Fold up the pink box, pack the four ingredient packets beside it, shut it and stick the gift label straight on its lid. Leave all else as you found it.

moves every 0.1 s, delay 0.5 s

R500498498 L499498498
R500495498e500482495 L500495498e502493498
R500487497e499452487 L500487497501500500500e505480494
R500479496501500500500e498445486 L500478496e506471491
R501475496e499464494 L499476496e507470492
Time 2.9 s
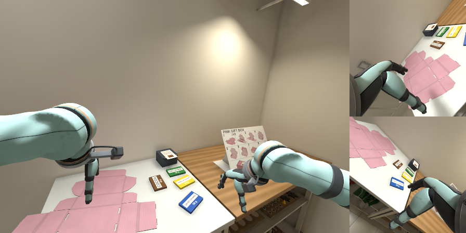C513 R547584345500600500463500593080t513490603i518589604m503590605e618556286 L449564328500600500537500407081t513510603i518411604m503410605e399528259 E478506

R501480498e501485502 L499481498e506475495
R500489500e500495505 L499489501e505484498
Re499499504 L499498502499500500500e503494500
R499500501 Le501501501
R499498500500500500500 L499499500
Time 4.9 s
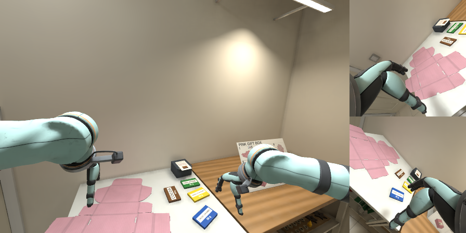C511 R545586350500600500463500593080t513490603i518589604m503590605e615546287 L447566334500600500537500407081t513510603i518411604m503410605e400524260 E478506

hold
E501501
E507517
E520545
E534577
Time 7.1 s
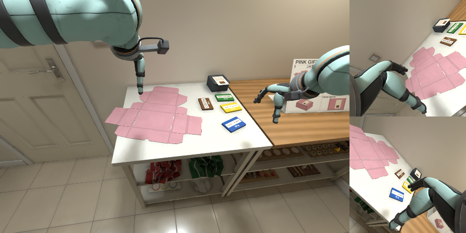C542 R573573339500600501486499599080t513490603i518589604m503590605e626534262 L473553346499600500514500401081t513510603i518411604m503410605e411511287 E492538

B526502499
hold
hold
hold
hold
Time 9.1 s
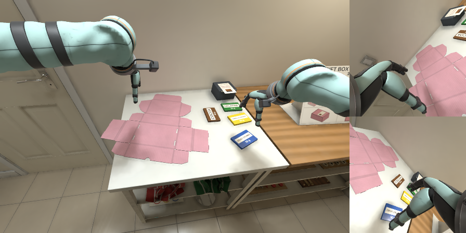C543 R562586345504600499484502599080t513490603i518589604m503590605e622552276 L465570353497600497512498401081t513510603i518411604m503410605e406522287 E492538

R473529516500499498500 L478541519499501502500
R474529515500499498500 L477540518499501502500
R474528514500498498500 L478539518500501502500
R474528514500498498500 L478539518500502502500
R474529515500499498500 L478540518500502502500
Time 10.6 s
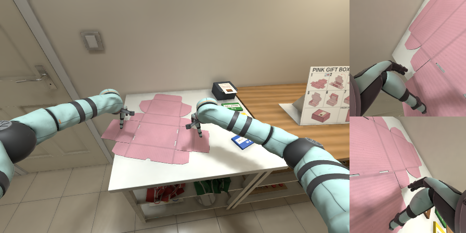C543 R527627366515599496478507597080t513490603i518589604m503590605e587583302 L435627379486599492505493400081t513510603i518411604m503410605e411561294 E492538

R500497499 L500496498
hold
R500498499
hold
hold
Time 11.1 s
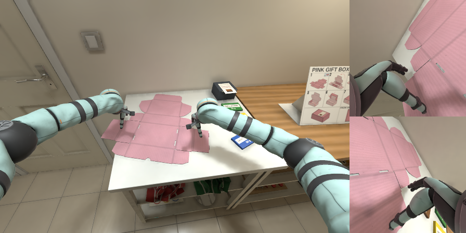C543 R527627367515599496478507597080t513490603i518589604m503590605e587583302 L435627380486599492505493400081t513510603i518411604m503410605e411561294 E492538

R502513503 L499513503
R505526507 L498527507
R504523505 L499525505500500499500
R501515501 L500515501
R498508496 L501509494e502503500
R497507494 L501508488499501500500e492498498
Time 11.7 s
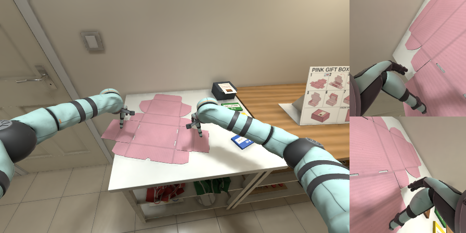C543 R527627367515599497478507597080t513490603i518589604m503590605e586584302 L435627380486599493505493400081t513510603i518411604m503410605e413563295 E492538

R497506492498498500500 L500507479498505500500
R499505488497496500500m503496502 L498506469497508500500m503507503
R502504482497493499500i501498501m504494503 L497505461497509500500i501503501m503510503
R505504477497490499500m504490503 L497505458496510499500i502504502m503512504
R507504475497489500500i502497501m504488503 L498505459496511499500i502505502m502514504
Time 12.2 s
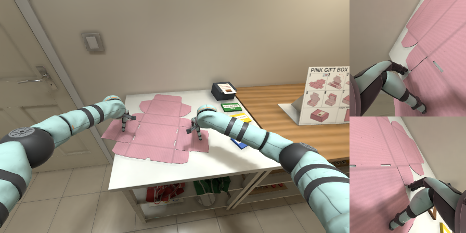C542 R527635370515599499478505597080t513490603i518590604m501593604e585587302 L435635382487599495505495400081t513510603i518410604m502406603e415566297 E492538

R507504475496489500500i503497501m504486503 L498505460496511500500i503505502m502516504
R507504476496488499500m503486503 L498506460496510500500i503505502m502516503
R507505476497488499500i503498501m503486503 L499506461495510500500m502516502
R507505475497489499500m502486503 L499506461495511500500m502515502e482493484
R507505475496489499500i503499501m502486503 L499506460496511500500i503502501e483493484
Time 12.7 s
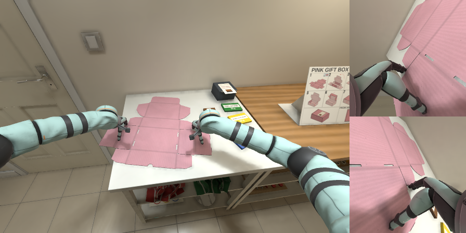C542 R529636362515599501467504594080t513489603i516590604m502597603e593588297 L434635365486599498490497401081t513511603i516409603m503403603e396562286 E492538

R506505475496488499500m502486503 L499507460496510500500
R506505475496488499500i503500500 L499507460495511500500m501510502
R506506475496488499500i503502499m502486502 L499507460495511501500i503500500
R506506475496488498500 L499507460495511501500i503499500m501509502
R506506474496488498500i502504499m502487502 L500507460495511501500
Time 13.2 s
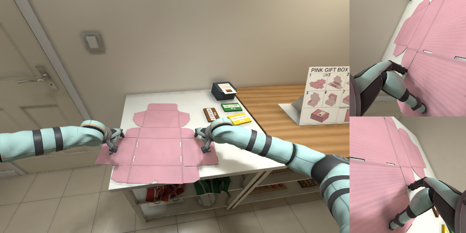C542 R533635350515599505449503586080t513490603i517588605m504592605e603586290 L433635346485599501471497404081t513510603i517413605m504411605e383559276 E492538

R505506475496489498500i502505498 L500507462495510501500i502498499m503509502
R503506483496493498500i502506498m502489502 L500507475i502498499
Rm502490502 L500507489495503500500i502497499m504509502
Ri502505498
Ri502505498m503491502 L501507496496501501500i502495498
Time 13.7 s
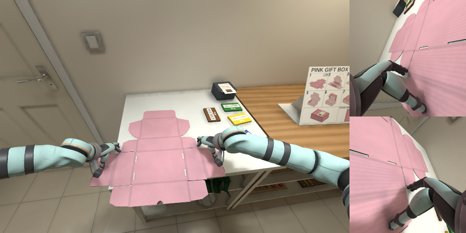C542 R536635338514599508432503573080t513489603i518585606m504588605e612582283 L432635326485599504454497412081t513511603i518413605m502412605e374557264 E492538

Ri502506498 L501507496i503495498
Rm503492502 Li503494498m505509503
R500504497 L501504497
R500493499i503506497m503493502 L500493499i503493498
R500481501 L501483501
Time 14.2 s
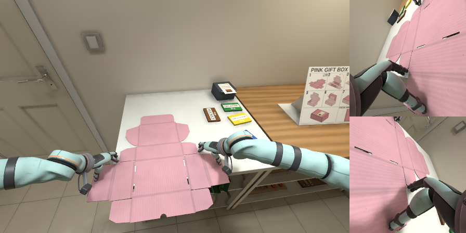C542 R537635334513599509426504568080t513489603i518587605m503588605e614581282 L432635319486599505447497415081t513511603i518414605m502411605e372556261 E492538

R499482502498499499500i503505498m500501500 L501483501i502494498m501502500
R499491499m498507499 Lm498494498
Rm498508498 L501497498m497492498
Ri501505498 Li501496498m497493498
hold
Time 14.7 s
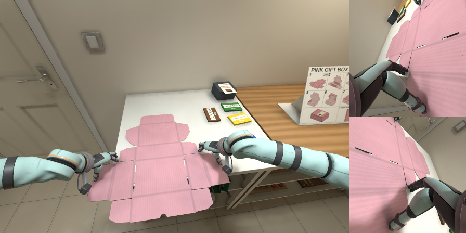C543 R537633333514599507427506568080t513489603i518589604m505582607e614578282 L432633319485599503447495415081t513511603i519411604m506417608e372553261 E492538

Li500497499
R499499500i501503499 L500499501
R499499502i501503499 L500498502 B498500500
R499499504 L500498504i501498499 B495500500
R498498505i500502499 L500499505 B493500500
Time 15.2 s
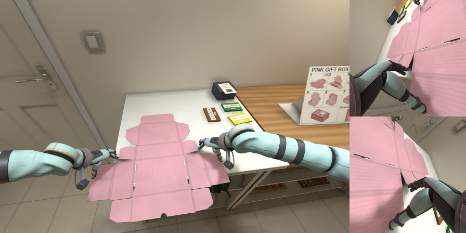C543 R537630334515599506426507567080t513489603i519591604m504589605e614576283 L432630319485599502447493415081t513511603i519410604m504411606e372551261 E492538

R498498506 L499498506i501498499 B491500500
R499498509i499498501 L498499509i500501501 B489500500
R499499511i499497501 L499499511i499503501e505497509 B488500499
R498499512 L498499512 B487500499
R498499514i500498501 L498499513 B486500500
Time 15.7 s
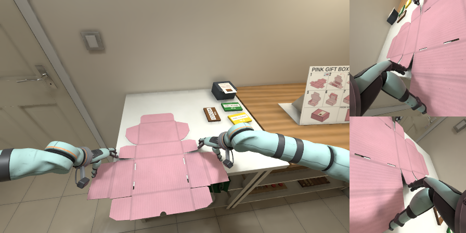C543 R537630335515599505426507567080t513489603i518591603m504589605e613577283 L432630320485599501447493416081t513511603i518409604m503410605e373551261 E492538

R497499514 L498499513 B485499500
R497498514 L497498514 B484499500
R498498514 L498498514 B484500500
R498499513 L498499514 B484500499
R497499514 L497499514 B485500499
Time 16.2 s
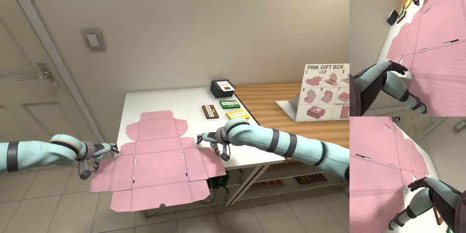C543 R536630342515599505426507567080t513489603i518590604m504589605e610577287 L431630327485599501447493416081t513511603i518411604m503410605e375550264 E492538

R497499513 L497498513 B486500500
R498499512 L498498512 B487500500
R498499511 L498499511 B488500500
R499498509 L499499509 B489500500
R499498508 L499499507 B491500499
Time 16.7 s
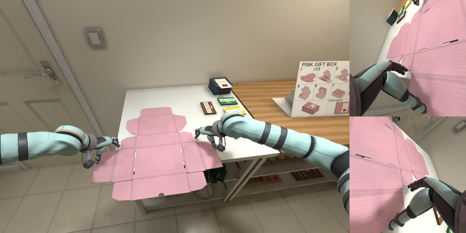C543 R534630350515599505426507567080t513489603i518589604m504589605e606578291 L430630335485599501447493416081t513511603i518411604m503410605e378550269 E492538

R499498506 L499499505 B493500499
R499499504 L499499504 B495500500
hold
R500499500
L500499500
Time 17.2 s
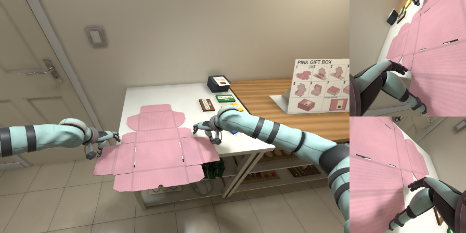C543 R533630357515599505426507567080t513489603i518589604m504589605e602578294 L429630342485599501447493416081t513511603i518411604m503410605e380550272 E492538

hold
hold
hold
R487498488500493499500t500501500i500499500m500499500 L502495504504504494500t500499500i500503501m500501500
R474498479500485498500t500509503i500494502m500497501 L503492510508508488500t500497501m500503500
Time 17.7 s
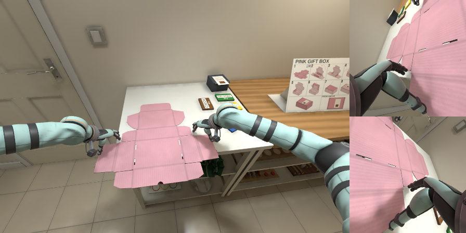C543 R533630358515599506426507567080t513489603i518589604m504589605e601578295 L428630343485599502447493416081t513511603i518411604m503410605e380550273 E492538

R469498476500483497500t500502501i500498501m500498500 L503491512510510487500t500493502i500506502m500504500
R468498475500483497500t500509502i500494501m500498500 L502491513510510487500t500496501i500503501m500502500
R469498475500482498500t500516502i499490502m500496500 L503491514510509486500t500496501i500503501
R470498475500482498500t500502500i500497500 L504491514510509486500t500489502i500507502m500502501
R470497475500483497500t500498499i500502499m500496500 L503491513511510486500t500498500i500502500m500505500
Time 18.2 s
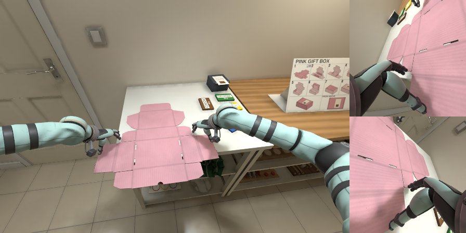C543 R529630355515599507421508561080t513490603i518588604m504589605e600579296 L429629345491599506443500418081t513510603i518412604m503411605e379551271 E492538

R470498475499483497500t500495499i500507498m500496500 L503491512511510486500t500489501i500506501m500504500
R470498475499483498500t500498499 L503492512511510486500t500504499i500497499m500500499
R470498475500483498500t500502500m500496500 L504492513511510486500t500500499i500501499m500504500
R471498476500483498500 L504494513510509486500e527543506
R472499477500483498500t500507501i500502500 L505499512510509486500t500499499m500505500e535540511
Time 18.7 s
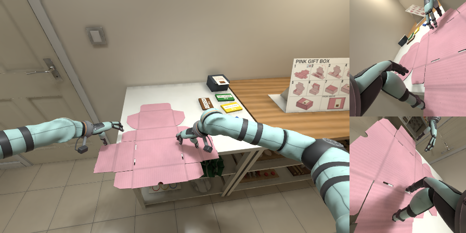C543 R512629342517598513406512532065t513502606i517576608m504584606e592580301 L432624354519596522433529432072t513501606i518419606m503414606e378567266 E492538

R479507482499487498500t500501500i501506499m500498500 L506514510509507488500t500499500m500501500e541536514
R487512489499493499500i501500499 L507527506508505490500t500484500i500510501m500506500e544529516
R495511494500497500500t500504500i500498500m500498500 L506522501505502494500t500496500i500503500m500502500
R500506497t501522499i500489502m500492499 L507507499t500486500i500509501m500506500
Rt502538494i500480501m500487498 L517497500500500500500t500508499i500496499m500498500e510505503
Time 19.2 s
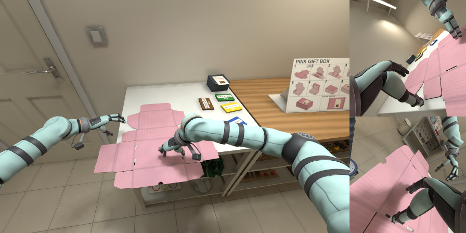C543 R495629329517597518402517500067t513500605i517579607m504579605e580581306 L434620362548581534434558453066t513500605i518421606m503420605e389590268 E492538

R502499500500500500500t503539490i500477499m500485498 L526494502m500498500e514508503
R501490504t499484500i500504497m500504501 L519495502e510506503
R501481511500500501500t498468503i501517496m500511502 L508497501t500505500
R501481528499499506500m500512501 Lt500502500
R503488542498498511500i500509499m500506500 Lt500501500
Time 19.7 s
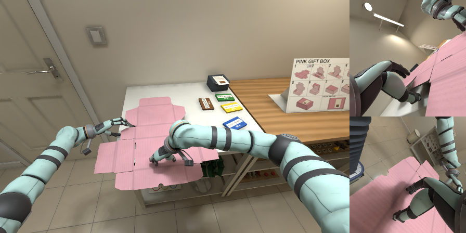C543 R490634325516597520402519490050t513512605i517575608m504574605e577584306 L438628365560571538440571463050t513489605i518428606m503425605e402599271 E492538

R504501544499498512500i500501500
R504513537500499511500
R502519521500499507500
R501520506 L502496499499500501500
R500512499 L508490501497501506500
